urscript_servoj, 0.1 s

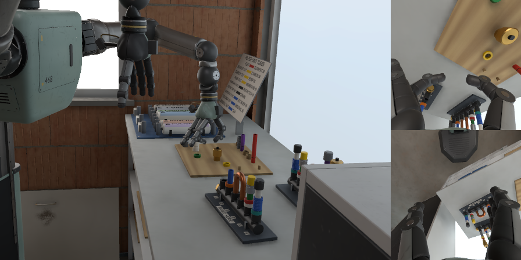R joints 141 25 -103 127 -68 43 104, 361 -65 360, 0 0 -100, 0 100 0, 126, tips 0 -75 145, 23 74 147, 0 74 147, -23 74 147. L joints 103 74 -112 107 -71 4 -4, 479 404 114, 9 -12 -99, 62 79 -4, 36, tips 0 28 129, 23 -103 129, 0 -26 131, -23 -102 129. Torso joints 801. Base. Camera 711 -1074 573, -18 95 -27, 98 20 4
servoj([2.4665, 0.4382, -1.7980, 2.2086, -1.1897, 0.7422, 1.8231]) # right
rq_move(0) # right
set_thumb([0.000, -0.075, 0.145]) # right
set_index([0.023, 0.074, 0.147]) # right
set_middle([0.000, 0.074, 0.147]) # right
set_ring([-0.023, 0.074, 0.147]) # right
servoj([1.8024, 1.2853, -1.9628, 1.8736, -1.2403, 0.0621, -0.0785]) # left
rq_move(182) # left
set_thumb([0.000, 0.028, 0.129]) # left
set_index([0.023, -0.103, 0.129]) # left
set_middle([0.000, -0.026, 0.131]) # left
set_ring([-0.023, -0.102, 0.129]) # left
set_torso([0.801])
set_base([0.000, 0.000, 0.0000])

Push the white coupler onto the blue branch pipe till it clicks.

servoj([2.4668, 0.4387, -1.7986, 2.2084, -1.1903, 0.7420, 1.8221]) # right
servoj([1.7949, 1.3909, -1.9591, 1.8397, -1.2625, 0.0542, -0.1825]) # left
rq_move(181) # left
set_index([0.023, -0.102, 0.130]) # left
set_middle([0.000, -0.027, 0.131]) # left
set_ring([-0.023, -0.103, 0.129]) # left
